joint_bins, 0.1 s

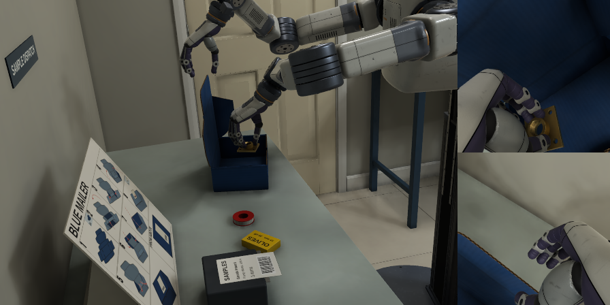R joints 76 11 -51 82 40 -100 45, 648 -22 1121, -4 0 -100, 100 8 -4, 47, tips 15 16 124, 21 77 125, 4 78 125, -12 78 122, -27 81 109. L joints 85 27 -104 109 41 -74 92, 541 36 919, 2 0 -100, -100 5 -2, 21, tips 14 -22 124, 21 -56 126, 3 -60 126, -13 -50 121, -28 -52 109. Torso joints 724. Base. Camera 514 1348 1440, 6 -92 -39, -100 -2 -9

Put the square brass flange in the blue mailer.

128 128 128 128 128 128 128 124 128 128 128 128 128 128 128 128 128 128 128 128 128 128 128 126 110 131 113 132 119 136 16 128 128 128 128 128 128 128 128 128 128 128 128 128 128 128 128 128 128 128
